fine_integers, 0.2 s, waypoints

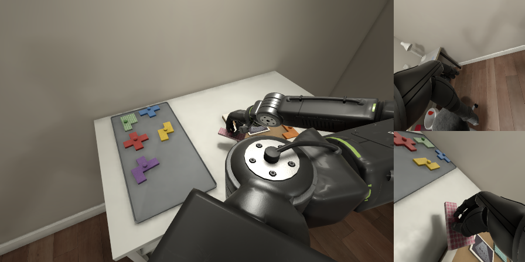R 197 -532 887, 7 1 -100, 85 -53 5, 8, tips 13 31 104, 19 53 105, 3 50 103, -8 34 55, -18 33 50. L 281 412 1056, 0 0 -100, -100 0 0, 81, tips 13 10 103, 18 -89 104, 3 -90 105, -11 -90 102, -24 -88 86. Base. Head -61 46. Camera 88 -70 1367, 34 -61 -72, -87 -49 0
19741,-53214,88749,27214,15182,966,766,1257,3104,10391,1856,5292,10490,271,4968,10300,-820,3369,5544,-1815,3276,5009,28062,41213,105595,-22193,22219,-73,8060,1266,1036,10330,1772,-8904,10425,337,-8954,10525,-1054,-9012,10210,-2363,-8789,8573,0,0,0,-10641,8034

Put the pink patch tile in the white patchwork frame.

17349,-56061,88445,29415,9371,873,0,1296,3814,10173,1816,4929,10391,308,4644,10153,-823,3397,5476,-1774,3277,4911,28171,41181,105566,-22208,22222,-67,8060,1266,1036,10330,1772,-8904,10425,337,-8954,10525,-1054,-9012,10210,-2363,-8789,8573,36,81,8,-10639,8035
